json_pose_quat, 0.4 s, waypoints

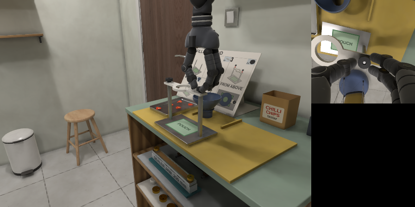R 839 -320 210, 0 1 -100, -23 -97 -1, 26, tips 0 -25 177, 15 24 178, -15 22 178. Base. Camera 232 -606 386, 74 58 -34, 60 -80 -5
{"arm": {"position": [0.839, -0.320, 0.210], "rotation": [0.003, -0.993, 0.115, -0.001], "gripper": 0.026, "thumb": [0.000, -0.025, 0.177], "index": [0.015, 0.024, 0.178], "middle": [-0.015, 0.022, 0.178]}, "base": [0.000, 0.000, 0.000]}

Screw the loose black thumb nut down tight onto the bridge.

{"arm": {"position": [0.838, -0.319, 0.207], "rotation": [0.003, -0.992, 0.126, 0.000], "gripper": 0.007, "thumb": [0.000, -0.019, 0.175], "index": [0.015, 0.019, 0.178], "middle": [-0.015, 0.017, 0.177]}}
